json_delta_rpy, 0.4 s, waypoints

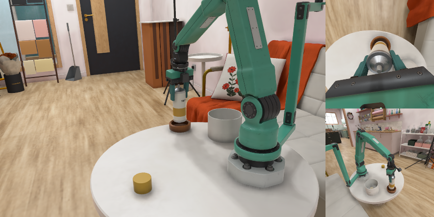R 402 -144 604, 11 -4 -99, -34 -94 0, 57. Camera -251 732 931, 61 -72 -33, -77 -64 -5

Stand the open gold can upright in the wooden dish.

{"arm": {"position": {"x": -0.1, "y": 0.0, "z": -25.2}, "rotation": {"roll": 0.0, "pitch": 0.0, "yaw": 0.1}, "grip": 0.48}}
